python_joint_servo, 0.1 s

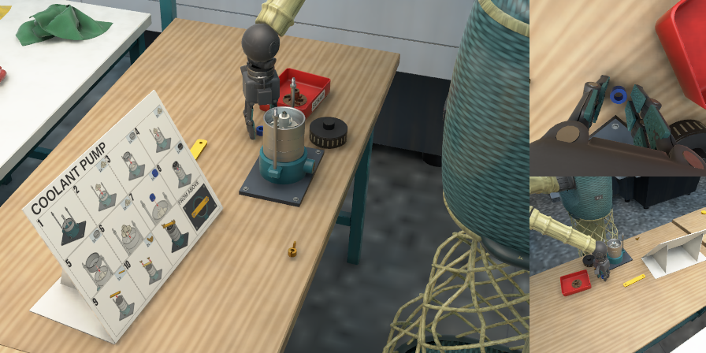R joints 115 38 39 116 -86 -51 -53, 642 -201 21, 0 -1 -100, -87 -50 1, 39. Torso joints 657. Camera 122 1357 1131, 25 -75 -61, -95 -31 0
arm.servo_j([2.002, 0.671, 0.675, 2.023, -1.499, -0.894, -0.922])
arm.gripper.move(0.039)
torso.move(0.657)

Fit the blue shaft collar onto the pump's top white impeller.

arm.gripper.move(0.000)
